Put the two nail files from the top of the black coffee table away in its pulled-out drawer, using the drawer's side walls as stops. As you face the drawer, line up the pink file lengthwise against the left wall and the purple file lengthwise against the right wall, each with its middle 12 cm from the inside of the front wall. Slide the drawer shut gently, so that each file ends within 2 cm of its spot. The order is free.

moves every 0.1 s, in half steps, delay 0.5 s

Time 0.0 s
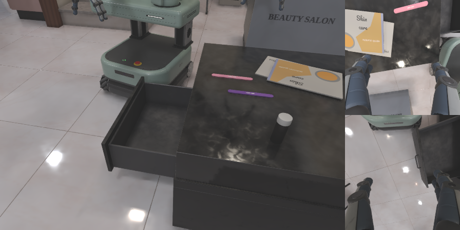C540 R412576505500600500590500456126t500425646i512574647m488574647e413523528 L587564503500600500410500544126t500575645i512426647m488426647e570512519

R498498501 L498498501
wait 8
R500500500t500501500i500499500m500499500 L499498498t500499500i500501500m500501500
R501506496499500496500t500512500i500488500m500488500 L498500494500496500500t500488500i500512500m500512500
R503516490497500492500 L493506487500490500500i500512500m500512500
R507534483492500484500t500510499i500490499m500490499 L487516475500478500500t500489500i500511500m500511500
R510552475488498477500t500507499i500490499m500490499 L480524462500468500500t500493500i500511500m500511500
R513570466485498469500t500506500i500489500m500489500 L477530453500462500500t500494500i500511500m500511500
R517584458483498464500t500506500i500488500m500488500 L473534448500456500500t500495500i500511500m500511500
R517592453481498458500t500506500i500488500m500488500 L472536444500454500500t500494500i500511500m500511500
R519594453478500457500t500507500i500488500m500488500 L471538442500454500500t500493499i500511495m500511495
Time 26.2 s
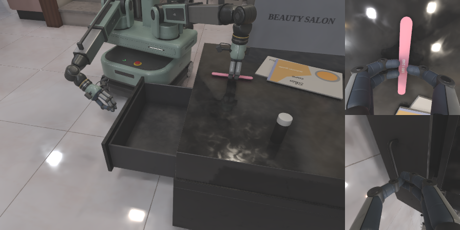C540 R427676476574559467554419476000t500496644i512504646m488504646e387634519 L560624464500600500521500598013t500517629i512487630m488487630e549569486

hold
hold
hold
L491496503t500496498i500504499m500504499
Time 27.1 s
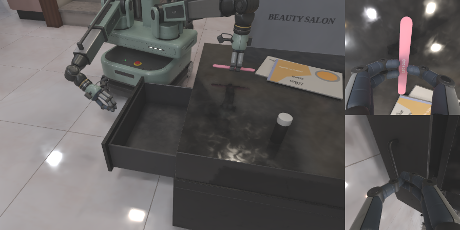C540 R427676476574559467554419476000t500496644i512504646m488504646e387634519 L560615464500600501521499598013t500517630i512487630m488487630e549562485

L369488544
L366488548
L366490548
L366494548
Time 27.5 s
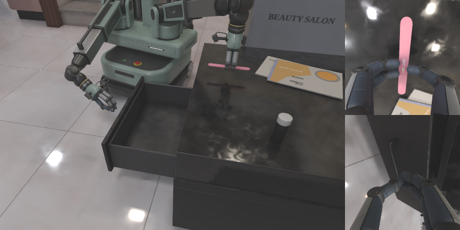C540 R427676476574559467554419476000t500496644i512504646m488504646e387634519 L554615466500600500521500598013t500517630i512487630m488487631e543561488

L368506547
L370524546
L380546545
L392570543
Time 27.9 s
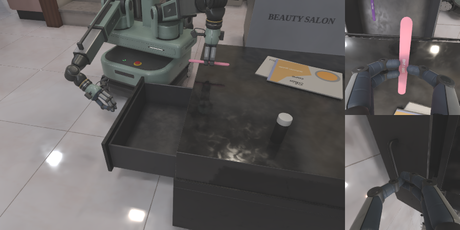C540 R427676476574559467554419476000t500496644i512504646m488504646e387634519 L533613473500600500521500598012t500517630i512487631m488487631e525561495

L412592538
L429610532
L449624524
L467632520
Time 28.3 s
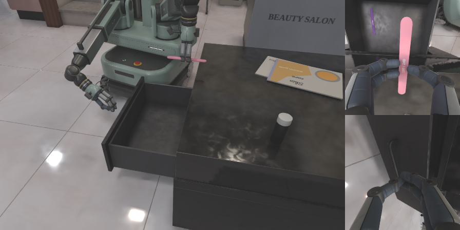C540 R427676476574559467554419476000t500496644i512504646m488504646e387634519 L511614481501600500521500598012t500517630i512488631m488487631e507563503

L478636516
L484638514
L486638514
L488638513
